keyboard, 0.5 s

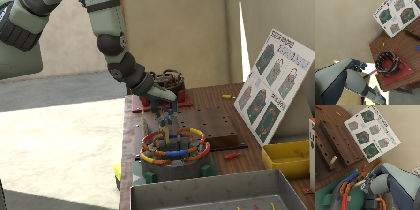R -23 439 1205, 1 100 2, 96 -2 28, 0, tips 12 31 104, 13 50 106, 6 36 61, -8 34 54. L -208 277 1792, 1 100 0, -93 1 -37, 81, tips 13 10 103, 18 -89 104, 3 -89 105, -11 -90 102. Base. Camera 574, -3 31 95, 99 10 0

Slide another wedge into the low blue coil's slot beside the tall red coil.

R> a2 f40 i1 l1 x1
